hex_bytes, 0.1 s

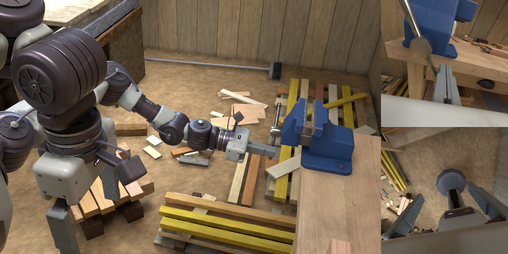R -132 398 347, 0 100 0, -28 0 -96, 104. L 244 651 810, 96 7 -28, -28 0 -96, 0. Camera 1536, 0 57 82, 100 0 0

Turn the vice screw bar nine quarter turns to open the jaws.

8007FE8008008007FF0007D67AC7FD801800800FFD
